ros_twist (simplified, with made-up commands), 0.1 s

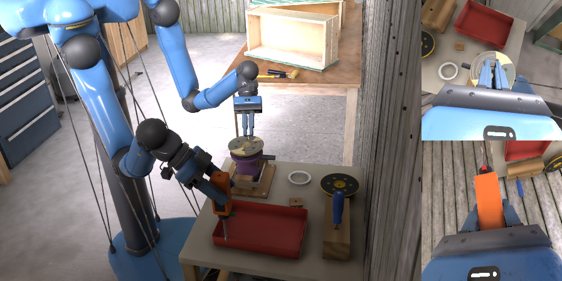R 631 -370 1095, 71 18 -68, -24 97 0, 46. L 486 42 1001, 27 -65 -71, -92 -39 0, 10. Base. Camera 1064 -1038 1720, -48 71 -51, 86 50 -11

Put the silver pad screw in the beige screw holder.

right_twist: {linear: {x: 0.000, y: 0.000, z: 0.000}, angular: {x: 0.00, y: 0.00, z: 0.00}}
right_gripper: {position: 0.036}
left_twist: {linear: {x: 0.151, y: 0.148, z: 0.051}, angular: {x: 0.00, y: 0.00, z: 0.00}}
left_gripper: {position: 0.000}
cmd_vel: {linear: {x: 0.000, y: 0.000}, angular: {z: 0.00}}
